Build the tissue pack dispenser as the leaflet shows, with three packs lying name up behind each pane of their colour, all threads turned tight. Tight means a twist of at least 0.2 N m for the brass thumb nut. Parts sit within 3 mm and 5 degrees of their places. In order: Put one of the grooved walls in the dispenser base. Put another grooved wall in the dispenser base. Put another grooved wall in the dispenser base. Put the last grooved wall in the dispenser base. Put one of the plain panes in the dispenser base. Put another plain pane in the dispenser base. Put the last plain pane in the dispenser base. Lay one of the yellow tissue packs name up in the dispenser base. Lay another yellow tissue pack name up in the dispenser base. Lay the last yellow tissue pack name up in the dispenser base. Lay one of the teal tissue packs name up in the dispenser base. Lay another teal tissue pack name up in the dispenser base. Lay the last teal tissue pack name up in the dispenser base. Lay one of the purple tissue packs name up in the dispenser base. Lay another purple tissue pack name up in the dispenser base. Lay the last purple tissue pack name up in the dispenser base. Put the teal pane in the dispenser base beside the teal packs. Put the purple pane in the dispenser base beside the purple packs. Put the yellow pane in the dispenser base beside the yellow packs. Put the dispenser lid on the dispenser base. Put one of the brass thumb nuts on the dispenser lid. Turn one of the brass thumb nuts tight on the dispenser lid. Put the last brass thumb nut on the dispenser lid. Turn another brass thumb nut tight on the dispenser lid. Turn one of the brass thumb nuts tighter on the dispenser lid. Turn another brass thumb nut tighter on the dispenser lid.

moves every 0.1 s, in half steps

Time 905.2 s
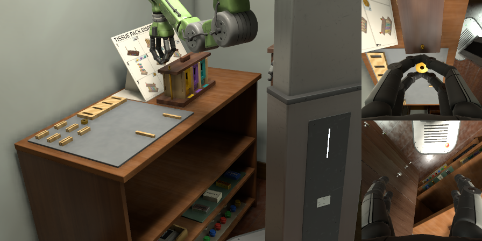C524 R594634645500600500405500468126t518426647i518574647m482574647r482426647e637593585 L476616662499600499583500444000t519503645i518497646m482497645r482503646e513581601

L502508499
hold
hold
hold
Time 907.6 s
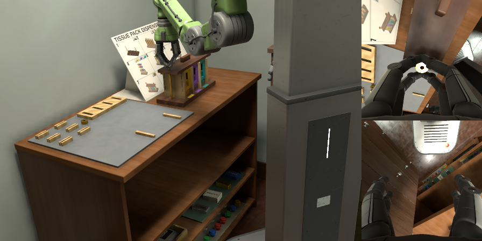C524 R594634645500600500405500468126t518426647i518574647m482574647r482426647e637593585 L480622668501600500597499475000t519503645i518497646m482497645r482503646e513584603

hold
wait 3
L502502499
L502506499
L501508497
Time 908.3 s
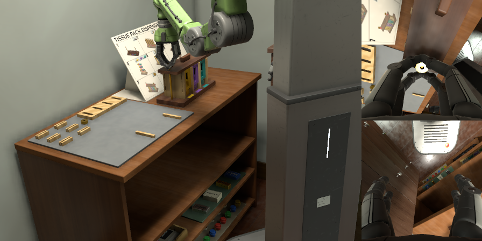C524 R594634645500600500405500468126t518426647i518574647m482574647r482426647e637593585 L480623668501600500597499475000t519503645i518497646m482497645r482503646e513585603

L501506497500506500500
L500502500500546500500
L502502499501588502500
L501502497501610502500
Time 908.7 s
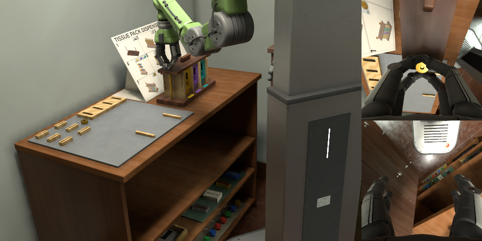C524 R594634645500600500405500468126t518426647i518574647m482574647r482426647e637593585 L480623668500600500584500446000t519503645i518497646m482498645r482504646e513585603

L501502497500616500500
Re500502500 L499502498500616500500e502474495
L501502497500616500500
L501502497500616500500
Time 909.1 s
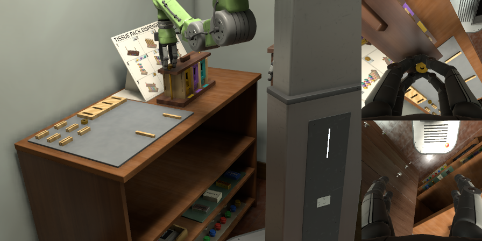C524 R594634645500600500405500468126t518426647i518574647m482574647r482426647e637594585 L480624668500600500517500401000t519503645i518496646m482498645r482505646e514580602

L499502498500614500500
L499502498500614500500
L499502498500614500500
L499502498500616500500
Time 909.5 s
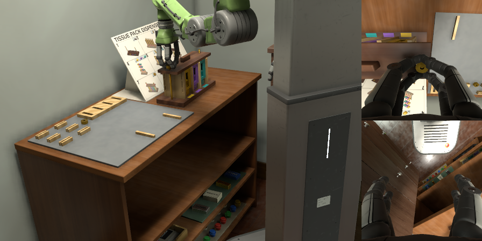C524 R594634645500600500405500468126t518426647i518574647m482574647r482426647e637594585 L480624668501600500439500421000t519502645i518496646m482498645r482505647e514576601

L499502498501616502500
L499502498501616502500e501502497
L499502498500614500500
L499502498500614500500e500500500
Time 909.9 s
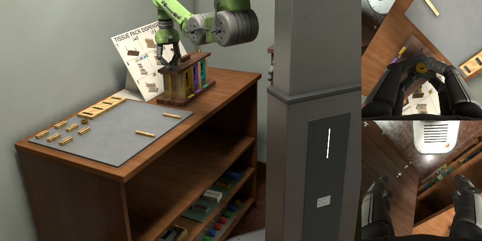C524 R594634645500600500405500468126t518426647i518574647m482574647r482426647e637594585 L480624668500600500400500493000t519502645i518496646m482498644r482505647e515575601

L499502498500614500500e500502500
Re502494499 L499502498500616500500e500506500
L499502498500616500500m500516492
L497502499501616502500e500502500
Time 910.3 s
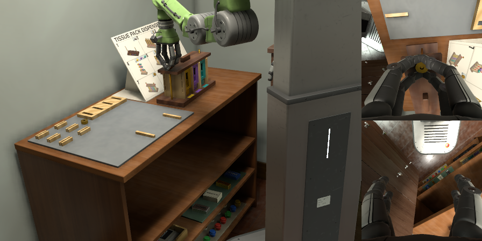C524 R594634645500600500405500468126t518426647i518574647m482574647r482426647e637593585 L480624668500600500428501569000t519502645i518495647m482498644r482505647e515574601

L499502498501614502500
L499502498500614500500e500502500
L497502499500616500500e498504501
L497502499500616500500
